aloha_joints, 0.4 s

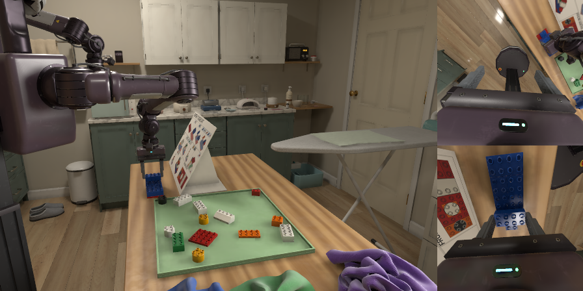R joints 89 37 -109 106 -71 -6 113, 427 -141 54, 0 0 -100, -71 71 0, 63. L joints 163 19 -128 119 -48 55 -172, 370 66 370, 0 0 -100, 0 -100 0, 110. Torso joints 740. Base. Camera -440 -956 497, 84 48 -27, 49 -87 -1
[2.845, 0.333, -2.228, 2.076, -0.844, 0.967, -3.009, 1.00, 1.561, 0.645, -1.906, 1.855, -1.244, -0.107, 1.979, 0.57, 0.740, 0.000, 0.000, 0.000]

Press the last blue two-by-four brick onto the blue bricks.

[2.844, 0.333, -2.229, 2.075, -0.844, 0.967, -3.009, 1.00, 1.554, 0.645, -1.909, 1.852, -1.238, -0.114, 1.976, 0.50, 0.740, 0.000, 0.000, 0.000]
